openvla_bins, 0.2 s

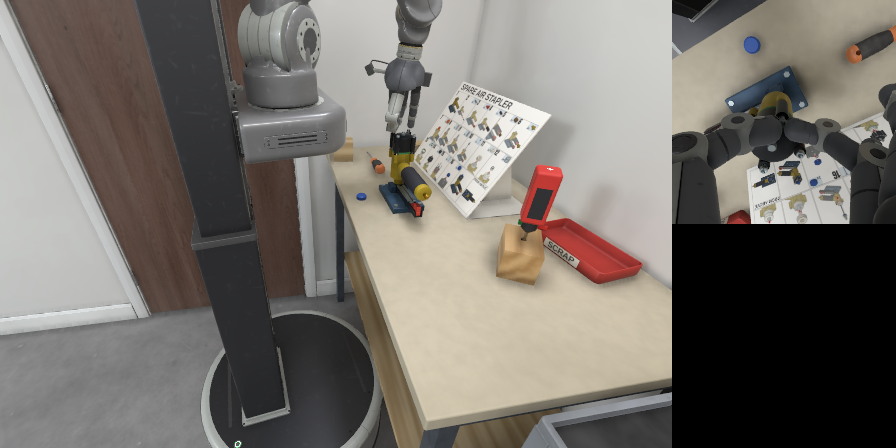R 158 -259 909, -10 81 57, 36 -51 78, 1, tips 0 -14 158, 30 95 176, 0 10 160, -30 95 176. Base. Camera 1295, -1 -84 -54

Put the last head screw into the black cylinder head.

127 128 128 128 128 128 0 128 128 128 128 128 128 128 128 128 128 128 128 128 128 128
